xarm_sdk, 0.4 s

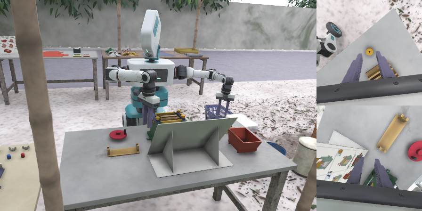R 599 -140 197, 0 0 -100, -91 -42 0, 32. L 275 512 70, -1 0 -100, 47 88 0, 41. Base. Camera 1664 -391 748, -89 26 -37, 26 97 5
right.set_servo_cartesian([599.4, -139.7, 196.9, -180.0, -0.3, -65.2])
right.set_gripper_position(210)
left.set_servo_cartesian([274.5, 511.8, 69.9, -179.8, -0.3, 152.0])
left.set_gripper_position(270)
base.move(0.0, 0.0, 0.0)

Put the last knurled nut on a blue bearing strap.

right.set_servo_cartesian([599.4, -139.6, 196.8, -180.0, -0.3, -65.2])
right.set_gripper_position(206)
left.set_servo_cartesian([274.9, 511.5, 63.3, -180.0, -0.3, 151.9])
